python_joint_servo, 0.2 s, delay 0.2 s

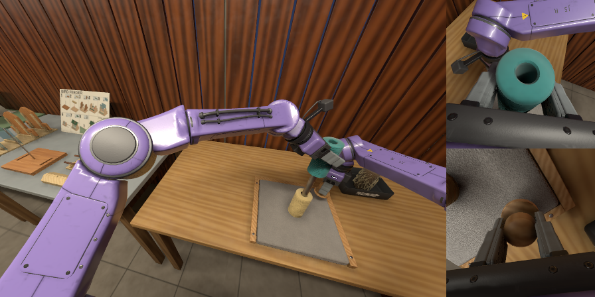R joints 117 48 50 76 85 91 -66, 585 -364 110, 0 1 -100, 85 -52 0, 40. L joints 126 -4 67 67 -2 -39 148, 510 -261 344, 10 -84 -54, -99 -12 0, 57. Torso joints 614. Base. Camera 137 6 624, 79 11 -61, 13 -99 0
right.servo_j([2.035, 0.836, 0.880, 1.333, 1.485, 1.592, -1.149])
right.gripper.move(0.040)
left.servo_j([2.203, -0.065, 1.167, 1.174, -0.037, -0.685, 2.583])
left.gripper.move(0.057)
torso.move(0.614)
base.move(0.000, 0.000, 0.000)

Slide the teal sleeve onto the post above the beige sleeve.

right.servo_j([2.034, 0.836, 0.881, 1.332, 1.486, 1.592, -1.149])
right.gripper.move(0.031)
left.servo_j([2.065, -0.047, 1.140, 1.279, -0.160, -0.506, 2.484])
left.gripper.move(0.047)
